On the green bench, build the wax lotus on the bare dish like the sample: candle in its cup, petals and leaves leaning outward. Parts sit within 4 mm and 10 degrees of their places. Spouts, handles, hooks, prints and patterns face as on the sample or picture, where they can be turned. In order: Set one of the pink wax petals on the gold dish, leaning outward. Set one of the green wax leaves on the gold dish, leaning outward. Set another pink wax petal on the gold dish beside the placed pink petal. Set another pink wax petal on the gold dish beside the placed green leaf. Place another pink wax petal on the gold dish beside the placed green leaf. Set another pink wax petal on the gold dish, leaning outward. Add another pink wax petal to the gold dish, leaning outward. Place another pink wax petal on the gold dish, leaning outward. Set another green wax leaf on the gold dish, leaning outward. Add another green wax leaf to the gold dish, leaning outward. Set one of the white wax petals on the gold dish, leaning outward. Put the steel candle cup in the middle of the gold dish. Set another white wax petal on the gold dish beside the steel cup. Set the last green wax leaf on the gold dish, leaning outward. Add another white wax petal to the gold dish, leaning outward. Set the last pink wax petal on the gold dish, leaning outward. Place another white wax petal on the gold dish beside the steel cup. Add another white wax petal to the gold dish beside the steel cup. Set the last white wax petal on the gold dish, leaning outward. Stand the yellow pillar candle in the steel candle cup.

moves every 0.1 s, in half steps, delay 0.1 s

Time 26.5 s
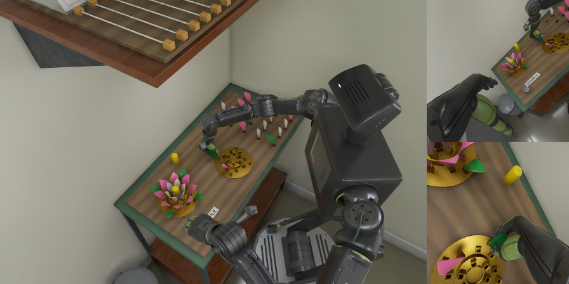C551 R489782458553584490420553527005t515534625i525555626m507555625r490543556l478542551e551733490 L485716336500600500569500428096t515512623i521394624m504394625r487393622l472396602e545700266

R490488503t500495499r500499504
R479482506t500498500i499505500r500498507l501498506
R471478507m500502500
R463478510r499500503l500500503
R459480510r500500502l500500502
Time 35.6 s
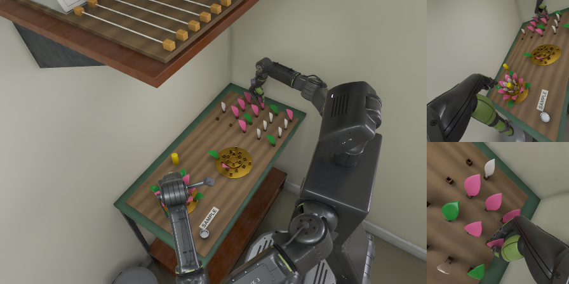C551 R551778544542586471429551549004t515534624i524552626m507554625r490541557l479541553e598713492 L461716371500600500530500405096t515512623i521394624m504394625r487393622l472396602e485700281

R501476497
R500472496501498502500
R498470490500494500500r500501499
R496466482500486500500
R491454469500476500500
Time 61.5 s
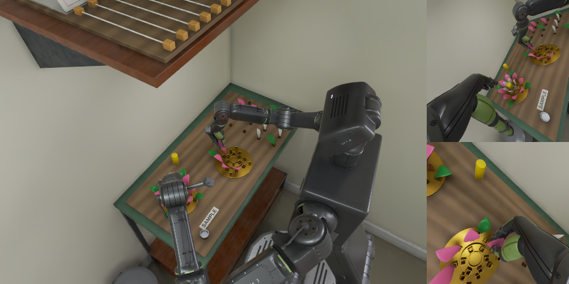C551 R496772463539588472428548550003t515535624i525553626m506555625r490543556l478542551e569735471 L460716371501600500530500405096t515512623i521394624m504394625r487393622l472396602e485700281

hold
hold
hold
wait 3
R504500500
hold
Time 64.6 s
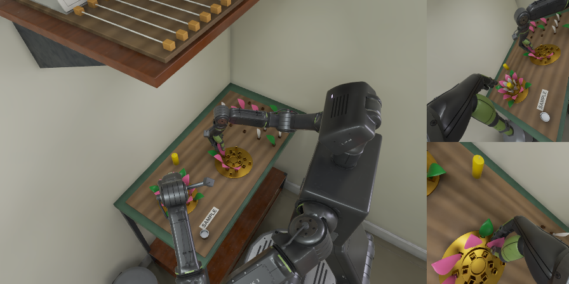C551 R495777463537588471431547554007t515533625i524555626m506556625r490543556l478542551e569737468 L461716371501600500530500405096t515512623i521394624m504394625r487393622l472396602e485700281

R489480510t500497500i499508500r500499504l501498505
R483476513t501500500i499504500r500498507l501497505
R480472516t500502500r500499504l501498505
R481472518r500500503l500500503
R491476521500498500500r500500502l500500502
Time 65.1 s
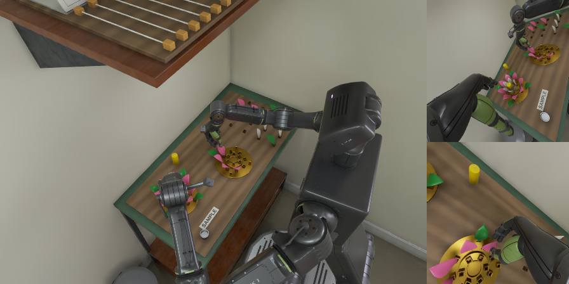C551 R491772466537588471431547554019t515530625i524563626m506563625r490541562l479539557e565734469 L461716371500600500530500405096t515512623i521394624m504394625r487393622l472396602e485700281

R503484525501496497500r500500502l500500502
R513492540503496497500
R519496557504494494500t500499500i500501500m500501500r500499501
R523498575504492494500r500499501
R527498586504490494500
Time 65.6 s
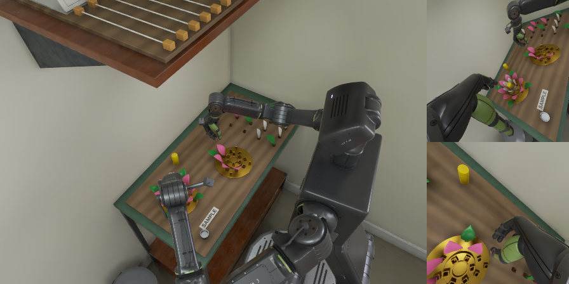C551 R491768476540588474430548553018t515530625i524563626m506563625r490541565l478539559e563729472 L461716371500600500530500405096t515512623i521394624m504394625r487393622l472396602e485700281

R530498593506492493500
R528498594507492495500
R528498592507492495500
R529498591507492495500
R529498591507492495500
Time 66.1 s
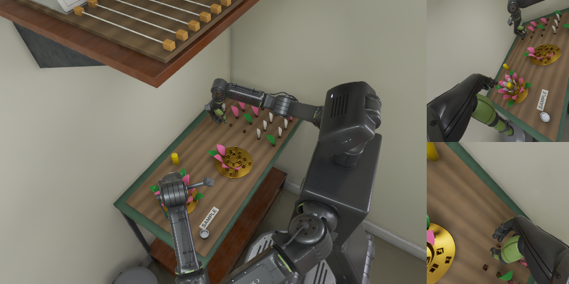C551 R499769502547586482429549550020t515529625i524564626m506564625r490540566l478539560e566722479 L461716371500600500530500405096t515512623i521394624m504394625r487393622l472396602e485700281

R529498590506492493500
R527498586506490493500
R525498578507490495500
R518504560507492495500
R513510542507492495500
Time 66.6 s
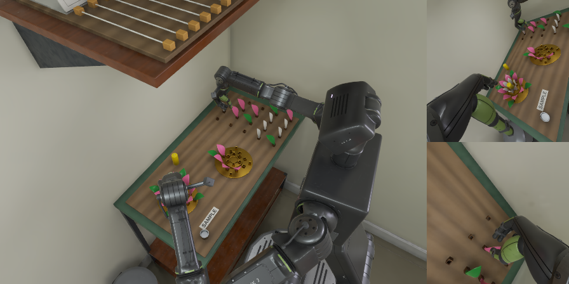C551 R506769527553584491427551546020t515529625i524564626m506564625r490540566l478539560e562713481 L461716371500600500530500405096t515512623i521394624m504394625r487393622l472396602e485700281

R508512523508494497500
R505510507506496498500
hold
hold
hold
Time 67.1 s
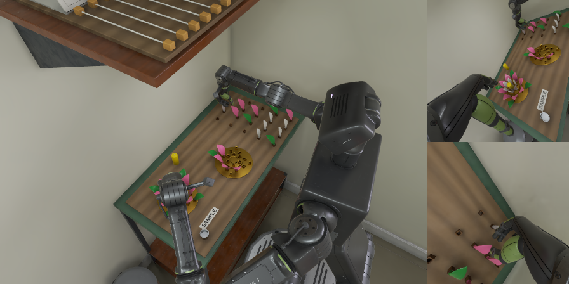C551 R507772534556583497427551545020t515529625i524564626m506564625r490540566l478539560e558709480 L461716371500600500530500405096t515512623i521394624m504394625r487393622l472396602e485700281

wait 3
R504498494
hold
R503496497
hold
hold
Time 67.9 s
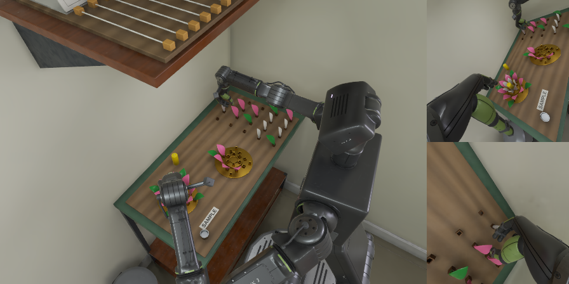C551 R507772534555583497427551545020t515529625i524564626m506564625r490540566l478539560e558710480 L461716371500600500530500405096t515512623i521394624m504394625r487393622l472396602e485700281

R513510489
R525520482
R529524481
R525522482t500506500i500494500m500495500
R520520486
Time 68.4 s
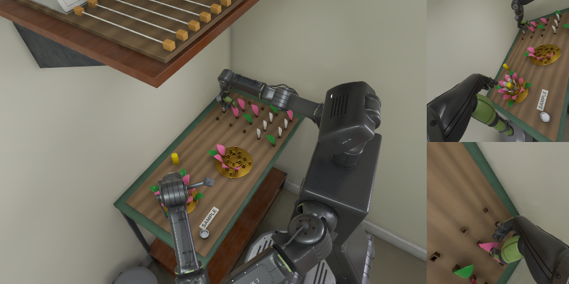C551 R511776531556583497427551545020t515529625i524564626m506564625r490540566l478539560e565716482 L461716371501600500530500405096t515512623i521394624m504394625r487393622l472396602e485700281

R516516490t500506500i500494500m500495500
R508508493t500506500i500494500m500495500
Rt500501500i500494500m500495500
Ri500493500m500494500
Rt501504499i500497499m500499500
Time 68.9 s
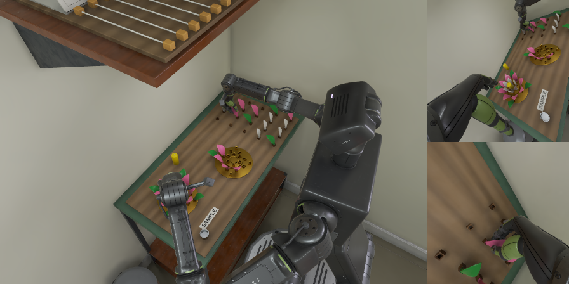C551 R514780528555583497427551545006t514535625i524556626m506557626r490540566l478539560e570720482 L461716371500600500530500405096t515512623i521394624m504394625r487393622l472396602e485700281

Rt501512497i499497498m500498498l501500499
Rt502518494i498495497m499497497r500500497l501500497
R504496499t503520493i498495497m499495497
R504494499i499494497r500500497
R502492499t503518494i499494497r500500497l500500498
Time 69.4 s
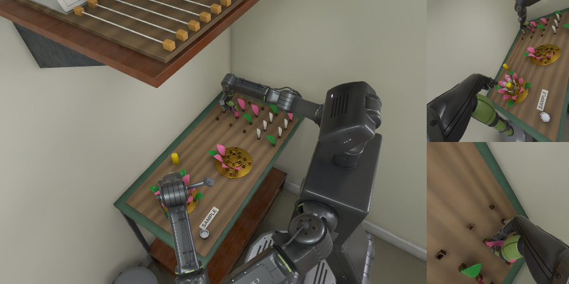C551 R514780528556583497427551545003t514536625i524553626m506555625r490540563l479540557e570720482 L461716371500600500530500405096t515512623i521394624m504394625r487393622l472396602e485700281

R502486499i499494497l500500498
R502480499i498494497r500500497l500501498
R501474497i498494497r500500497l501501498
R501472497i498494497l500501498e498486507
R502474493500506500500
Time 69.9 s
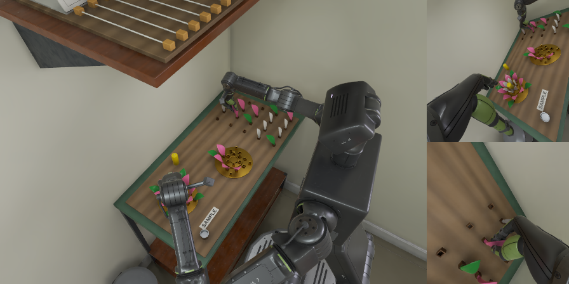C551 R514776528555583497427551545003t514536625i524553626m506555625r490540559l479540554e571719483 L461716371500600500530500405096t515512623i521394624m504394625r487393622l472396602e485700281

R504478488500514500500i499495497r500501498l500500498
R504486477500524500500i499495497l500501498
R507490466500532500500i499495497
R506492453500538500500i498495497r499501499
R508496446502540499500i498495497r499502499
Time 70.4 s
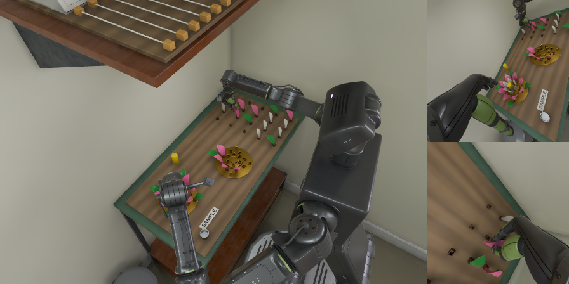C551 R515772523554583488435551557003t513536625i524552626m506555625r490541557l478542551e573719484 L461716371500600500530500405096t515512623i521394624m504394625r487393622l472396602e485700281

R508498442502538499500i499495497
R508498442501538502500t505518494i499494497
R508498442501538502500
R508498442500538500500
R508498442499538498500
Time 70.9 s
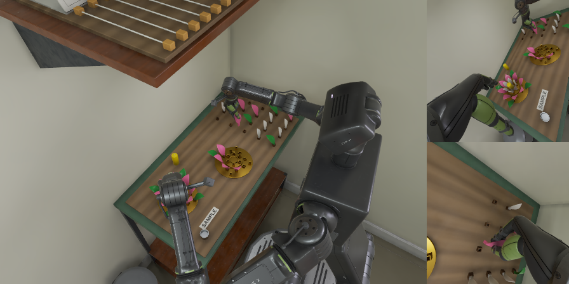C551 R516771507546584470460549577003t513536625i524552626m506555625r490543556l478542551e577726482 L461716371500600500530500405096t515512623i521394624m504394625r487393622l472396602e485700281

R508498442500538500500e503516490
R509498443500538500500e508508497
R511498443500540500500e509502501
R510498441500540500500e508496505
R508498442500538500500e509486514
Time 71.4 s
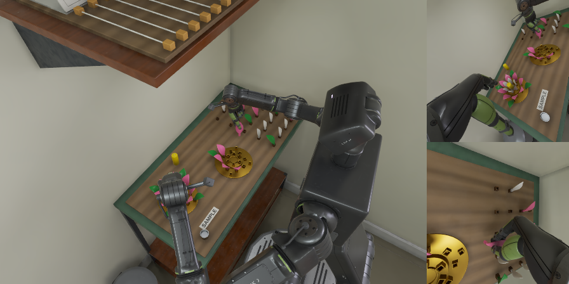C551 R518771491532584456491549586003t513536625i524552626m506555625r490543556l478542551e580730480 L461716371501600500530500405096t515512623i521394624m504394625r487393622l472396602e485700281

R509498443500538500500e506480517
R509496443500538500500i498494497e506480515
R510496445499538498500t505518494i498494497e502484510
R507498450499538498500i499494497e501488508
R506500459500538500500i499494497m500495498e501488508
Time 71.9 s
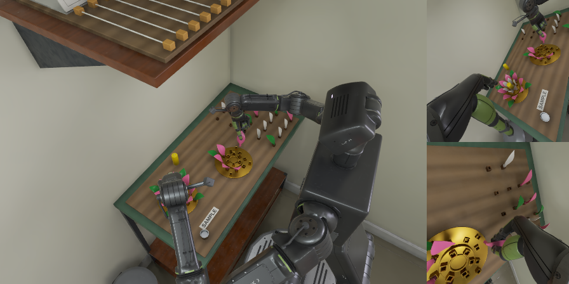C551 R520771474515583447523549584003t513536625i523552626m506555625r490543556l478542551e582726484 L461716371500600500530500405096t515512623i521394624m504394625r487393622l472396602e485700281

R506502470500536500500i499494497e503486508
R505502483500528500500i498494497e502488506
R504504492500520500500i498494497e500492504
R503502497i498494497
Rt506518494i499494497
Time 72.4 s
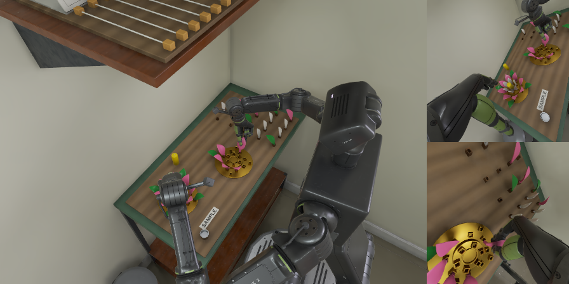C551 R521772467500584445547548574003t513536625i523552626m506556625r490543556l478542551e583722486 L461716371501600500530500405096t515512623i521394624m504394625r487393622l472396602e485700281

Ri499494497
Ri499494497
Ri498494497
Ri498494497
Ri498494497
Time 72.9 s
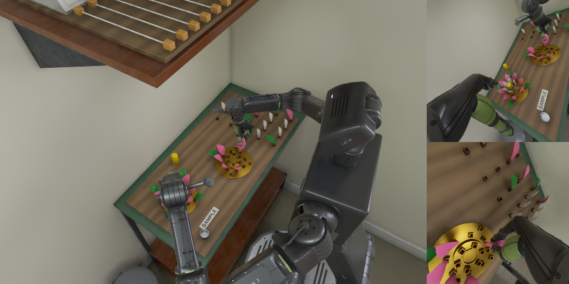C551 R521772467500584445548548573003t514536625i524552626m506556625r490543556l478542551e584722486 L461716371500600500530500405096t515512623i521394624m504394625r487393622l472396602e485700281

R501498502i498494497
Ri498494496
hold
hold
Ri498490496
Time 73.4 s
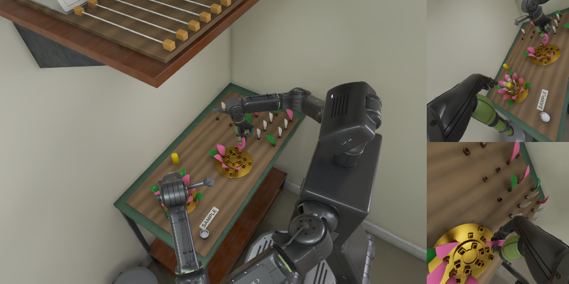C551 R520772467500584445548548573004t515537625i524555626m506556625r490543556l478542551e583722486 L461716371500600500530500405096t515512623i521394624m504394625r487393622l472396602e485700281

R502500499501504497500
R501500497501508491500e485494499
R501502497499508492500
R500504500e490492502
R503508501t503516495e495490504
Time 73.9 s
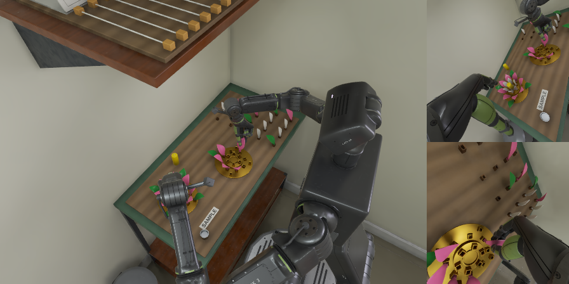C551 R520773467501584445553546571003t515537625i524555626m506556625r490543556l478542551e581722486 L461716371500600500530500405096t515512623i521394624m504394625r487393622l472396602e485700281

R503508501e497492503
R502508499e497494503
R502510499e497494503
R503510501e496494501
R502508499e496492501
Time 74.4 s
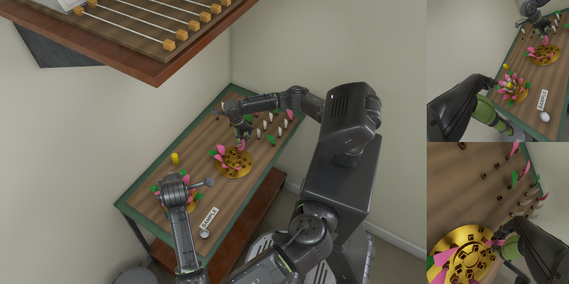C551 R520776467501583445553546571003t515537625i524555626m506556625r490543556l478542551e581720487 L461716371500600500530500405096t515512623i521394624m504394625r487393622l472396602e485700281

R502506499e496494501
hold
R503500501
Rt502516495
hold
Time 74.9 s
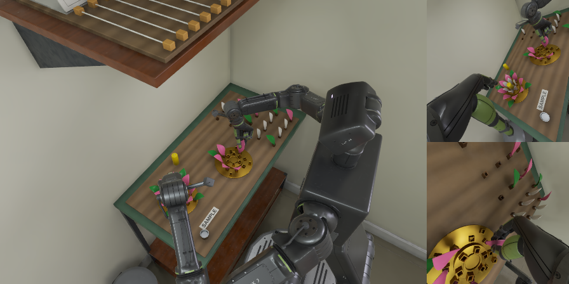C551 R520777467501583445553546571003t515537625i524555626m506556625r490543556l478542551e581718487 L461716371501600500530500405096t515512623i521394624m504394625r487393622l472396602e485700281

Rt501510497i498494498m500497499
R502498499t501502500i500499500m500499500
R503496501t501498500i500502500m500502500e496486506
R503496501t501496500i500504500m500504500e496482508
R505494502t500493499i500509499m500508499r500499501l500499501e498486505
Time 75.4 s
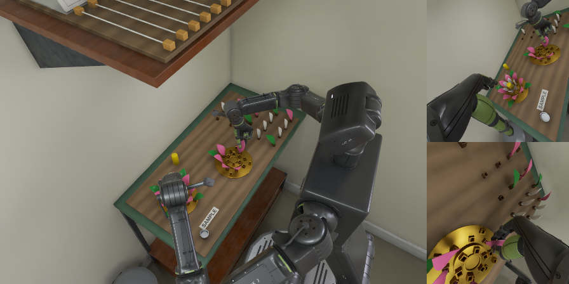C551 R521777467501583445553546571006t515535625i524556626m506557626r490543556l478542551e581717488 L461716371500600500530500405096t515512623i521394624m504394625r487393622l472396602e485700281

R506488504t500494499r500499502l500500503e500486506
R509484507t500497499i500504499m500503500r500498506l500499504e501482508
R513478512r500499504l501498506e506478511
R516472520t500501500e513478512
R519470523r500498503l500500502
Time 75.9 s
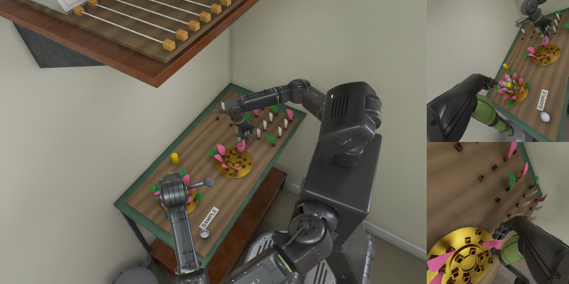C551 R522774469501583445553546571019t515529624i524564625m506564625r490541561l478540555e583712491 L461716371501600500530500405096t515512623i521394624m504394625r487393622l472396602e485700281

R518474521500498500500l500500502
R511480517500492500500r500499503
R504488518501484502500
R504492528502476506500r500501501
R508496538503468508500t500499500m500501500r500501501
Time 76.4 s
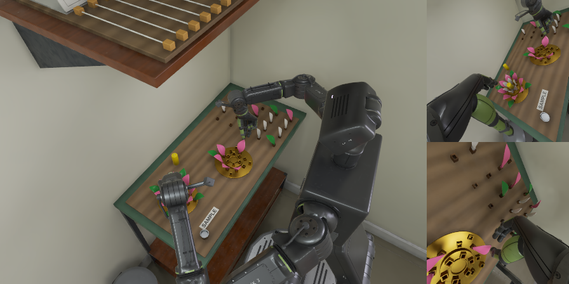C551 R525769475503583445550546573018t515530624i524564625m506564625r490539564l478539559e586708493 L461716371500600500530500405096t515512623i521394624m504394625r487393622l472396602e485700282

R509498548503466508500r500501501
R510498556500466506500
R511498558500466506500
R511498558501466508500
R511498558499464509500
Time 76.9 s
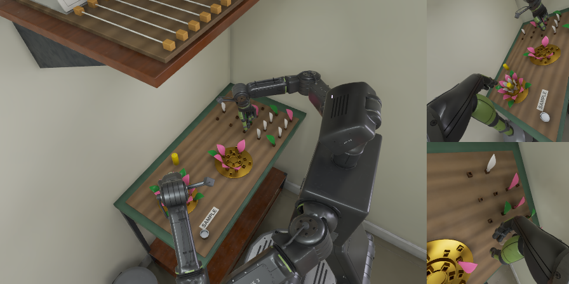C551 R528769489515585449519548585020t515529624i524564625m506564625r490540566l478539559e592705495 L461716371500600500530500405096t515512623i521394624m504394625r487393622l472396602e485700282

R511496558499464509500
R510496556498464507500
R510498556498466507500
R511498558498466507500
R511498558498464507500
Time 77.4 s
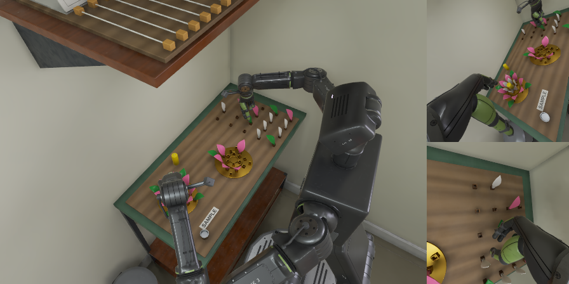C551 R530769506524585454486550585020t515529624i524564625m506564625r490540566l478539559e597703496 L461716371500600500530500405096t515512623i521394624m504394625r487393622l472396602e485700282

R510498556498464507500
R510496556496466508500
R512496555496466506500e494494500
R511498553496464506500e487494500
R509498552496464506500
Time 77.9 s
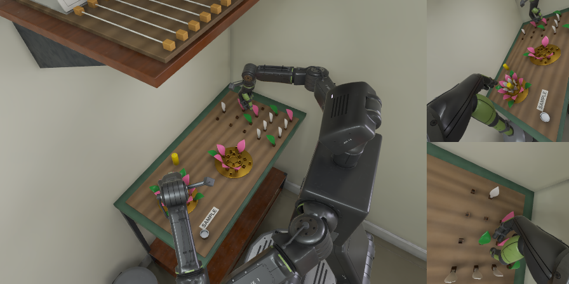C551 R533769523533586461456551574020t515529624i524564625m506564625r490540566l478539559e598701496 L461716371500600500530500405096t515512623i521394624m504394625r487393622l472396602e485700281

R508502544498464505500
R505506532498464505500
R505510519495468504500
R503512509496478501500
R503508501498486501500
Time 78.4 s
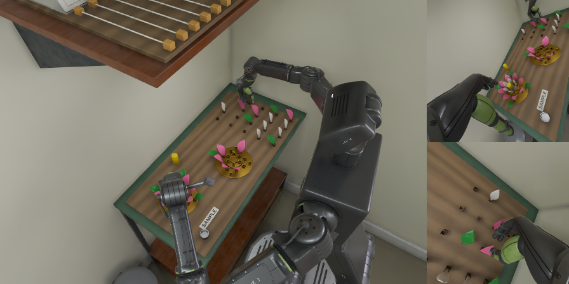C551 R534771535540586469432551553020t515529624i524564625m506564625r490540566l478539559e593702495 L461716371500600500530500405096t515512623i521394624m504394625r487393622l472396602e485700281

R501502497
hold
hold
hold
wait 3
R513508489
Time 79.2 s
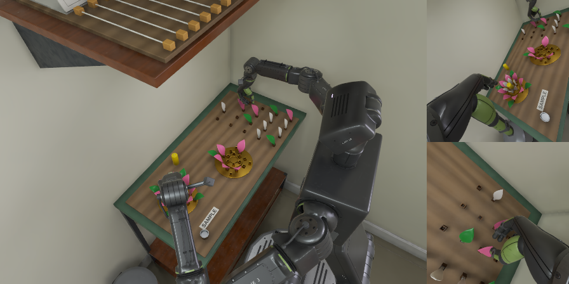C551 R535772535541586471429551548020t515529624i524564625m506564625r490540566l478539559e592703495 L461716371500600500530500405096t515512623i521394624m504394625r487393622l472396602e485700281

R524518478
R527522480502498499500
R524522483t500505500i500496500m500495500
R518520485
R515514488t500505500i500496500m500495500
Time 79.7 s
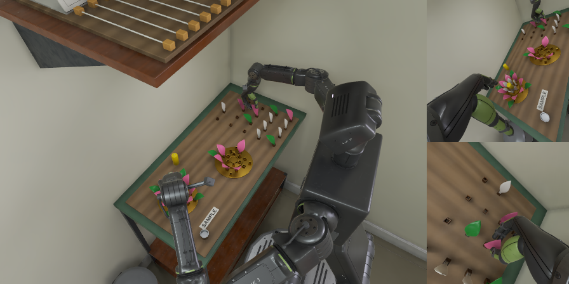C551 R540778531542586471429551548015t515531624i524562625m506562625r490540566l478539559e599704495 L461716371500600500530500405096t515512623i521394624m504394625r487393622l472396602e485700281

R508506493t500504500i500496500m500495500
Rt500504500i500496500m500495500
Rt500502500i500496500m500495500
Rt500499500i500495500m500499500
Ri500495500
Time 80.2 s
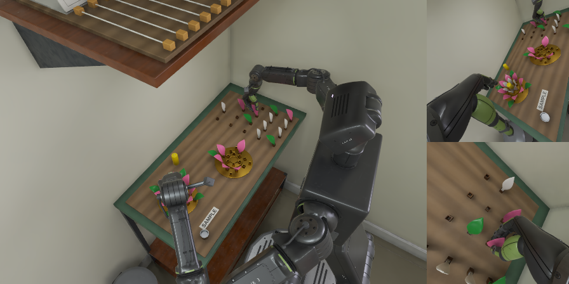C551 R542779530542586471429551548006t515535625i524556625m507556626r490540566l478539559e601705495 L461716371500600500530500405096t515512623i521394624m504394625r487393622l472396602e485700281

Rt501507498i499499499m500497498
Rt502515496i499498498m499494497r500501498l501500498
R501494497t502518494i498496498m499492497r500500497
R501492497i498494498r500500497l501501497
R500486500t501514495i498493497m500492496r500500497
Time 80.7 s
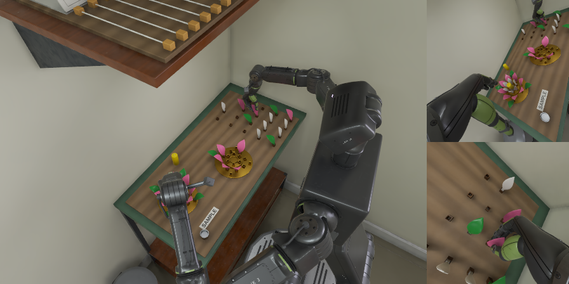C551 R542779530542586471429551548004t515537624i524556625m506555626r490540563l479540557e601704495 L461716371500600500530500405096t515512623i521394624m504394625r487393622l472396602e485700281

R500480500r500500497l501500498
R501476497r500500497l500500498
R500474496
R499470492500494500500r500501497l500500498
R500462487500486500500
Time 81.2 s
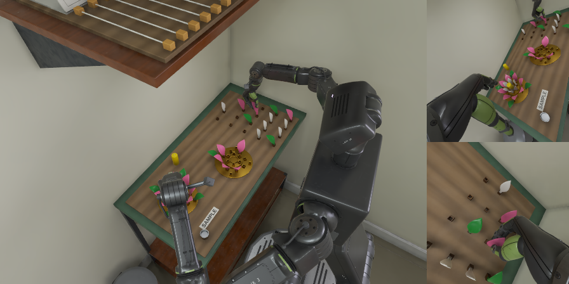C551 R541774530542586472428551548003t515537624i523556625m507555625r490540560l479540554e602703496 L461716371500600500530500405096t515512623i521394624m504394625r487393622l472396602e485700281

R497446480500476500500i499494498r500501498l500501498
R496432472501468502500
R495434463500464500500r500501498l500501498
R493446458500464500500
R492466454498464501500
